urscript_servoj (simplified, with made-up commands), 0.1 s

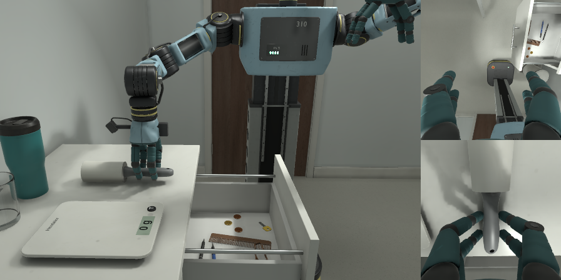R joints 57 46 -49 62 -117 93 7, 559 -410 247, 0 0 -100, -100 0 0, 23, tips 19 -19 131, 19 20 131, -19 22 131, -19 -22 132. L joints 124 42 -94 99 -62 104 -30, 427 158 552, 0 0 -100, 0 -100 0, 112, tips 19 66 131, 19 -66 131, -19 -66 131, -19 66 131. Torso joints 719. Camera 1282 -238 592, -94 -2 -34, -3 100 0
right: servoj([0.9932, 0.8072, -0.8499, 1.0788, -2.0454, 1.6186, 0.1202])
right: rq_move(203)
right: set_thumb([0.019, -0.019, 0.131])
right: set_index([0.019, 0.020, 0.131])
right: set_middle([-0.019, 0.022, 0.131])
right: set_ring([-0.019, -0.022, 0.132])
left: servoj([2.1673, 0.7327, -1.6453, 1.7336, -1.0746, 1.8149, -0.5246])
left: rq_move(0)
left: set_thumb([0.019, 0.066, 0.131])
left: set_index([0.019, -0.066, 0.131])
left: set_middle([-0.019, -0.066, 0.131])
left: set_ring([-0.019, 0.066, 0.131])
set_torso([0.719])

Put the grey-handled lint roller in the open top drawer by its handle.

right: rq_move(239)
right: set_thumb([0.019, -0.018, 0.131])
right: set_index([0.019, 0.015, 0.130])
right: set_middle([-0.019, 0.019, 0.130])
right: set_ring([-0.019, -0.018, 0.130])
